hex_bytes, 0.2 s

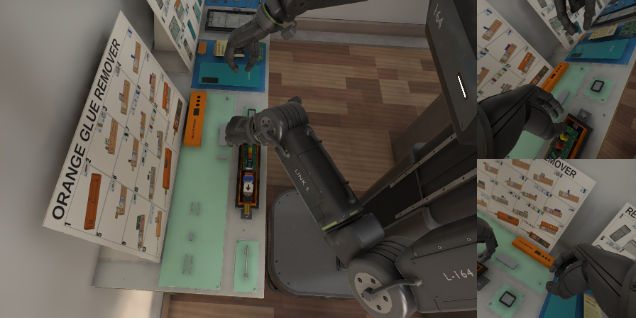R 20 560 530, -2 98 -21, -100 0 6, 15, tips 12 26 104, 20 53 106, 6 54 105, -8 34 55, -18 33 50. L 29 635 372, 11 99 8, 88 -6 -48, 15, tips 12 -26 104, 20 -53 105, 6 -53 106, -8 -34 55, -18 -33 50. Base. Camera 687, 2 89 45, 100 -2 0

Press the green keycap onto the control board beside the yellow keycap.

800800800800800800CE58008008008008008008008008008008008008008008007FA7FF81A800800800D0A800800800800800800800800800800800800800800800800800800
